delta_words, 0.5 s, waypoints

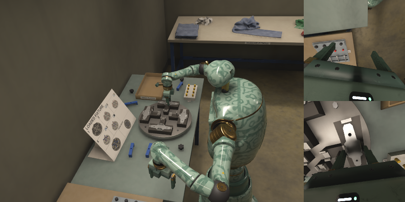R 16 1218 1574, 0 100 0, 25 0 97, 53. L -47 1081 775, 0 100 0, 83 0 -56, 110. Base. Camera 2126, -6 61 79, 100 9 0

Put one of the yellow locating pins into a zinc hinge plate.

R right 9 up 33 away 15 tipaway 0 L near 1 B500501500
